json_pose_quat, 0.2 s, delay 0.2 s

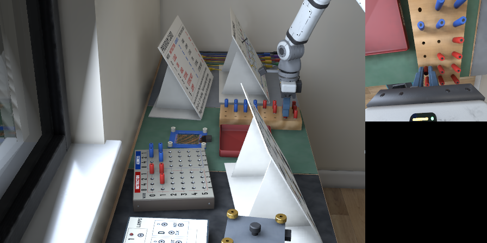R 322 -456 58, 0 0 -100, -12 -99 0, 12. Base. Camera 703 1344 880, -1 -90 -43, -100 2 0
{"arm": {"position": [0.322, -0.456, 0.058], "rotation": [0.001, 0.998, -0.060, 0.001], "gripper": 0.012}, "base": [0.000, 0.000, 0.000]}

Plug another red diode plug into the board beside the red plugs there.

{"arm": {"position": [0.322, -0.456, 0.092], "gripper": 0.000}}
